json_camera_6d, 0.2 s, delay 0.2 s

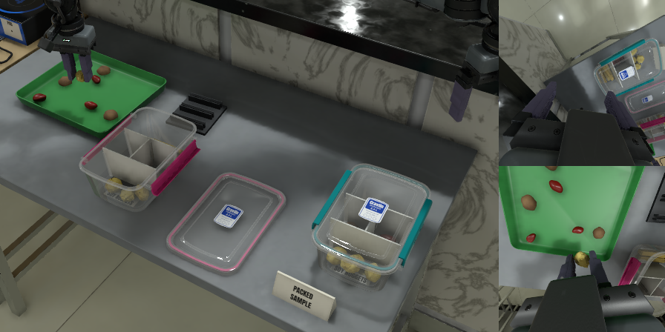R -398 -216 1462, 0 73 69, 98 13 -13, 29. L 413 -107 1107, -1 73 69, -94 23 -25, 94. Base. Camera 1778, 1 -73 -69
{"right": {"position": [-0.398, -0.216, 1.462], "rotation": [0.190, -0.675, 0.713, 0.982, 0.134, -0.135], "gripper": 0.029}, "left": {"position": [0.413, -0.107, 1.107], "rotation": [0.338, 0.646, -0.684, -0.941, 0.227, -0.250], "gripper": 0.094}, "base": [0.000, 0.000, 0.000]}

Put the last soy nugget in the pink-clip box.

{"right": {"position": [-0.359, -0.152, 1.381], "rotation": [0.301, -0.655, 0.693, 0.954, 0.210, -0.216], "gripper": 0.027}, "left": {"position": [0.413, -0.107, 1.107], "rotation": [0.338, 0.646, -0.684, -0.941, 0.227, -0.250], "gripper": 0.094}, "base": [0.000, 0.000, 0.000]}
